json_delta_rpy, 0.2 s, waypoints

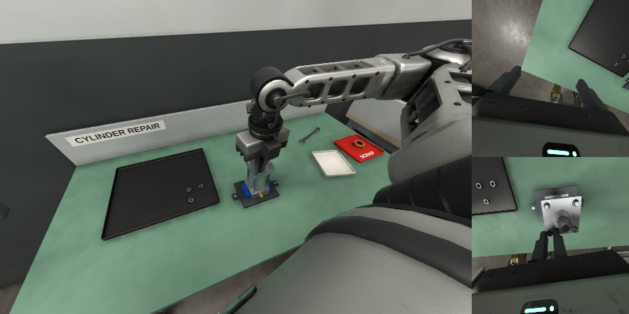R 307 -244 156, 0 0 -100, -9 -100 0, 12. L 395 257 252, 0 0 -100, 0 -100 0, 110. Base. Head -33 45. Camera 108 -45 475, 59 -39 -71, -54 -84 0

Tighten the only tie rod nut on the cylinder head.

{"right": {"position": {"x": 0.8, "y": 3.1, "z": 0.0}, "rotation": {"roll": 0.0, "pitch": 0.0, "yaw": -27.5}, "grip": 0.00}, "left": {"position": {"x": 0.1, "y": 0.2, "z": 0.4}}, "head": {"pan": 0.1, "tilt": 0.0}}
